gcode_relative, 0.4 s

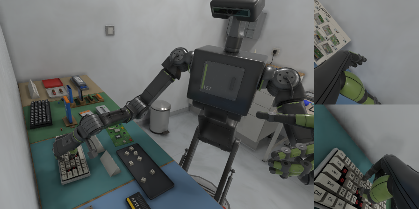R 574 -434 45, -20 -37 -91, 86 -50 1, 8, tips 15 30 125, 16 61 126, 6 44 67, -10 42 60, -22 41 54. L 524 201 433, 33 -93 -17, -92 -35 14, 96, tips 15 12 123, 21 -106 124, 4 -106 125, -13 -107 122, -28 -104 102. Base. Camera 895 165 633, -77 -45 -46, -54 84 8

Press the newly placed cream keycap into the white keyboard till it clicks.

T1 G91 G1 X-12.6 Y7.9 Z5.9 A2.3 B4.1 C1.5 S17.9
T1 M100 (thumb) -0.1 -1.0 0.0
T1 M100 (index) -0.8 2.8 0.0
T1 M100 (middle) 0.0 -1.0 4.5
T1 M100 (ring) 0.2 -2.0 4.3
T1 M100 (little) -0.5 -1.2 3.5
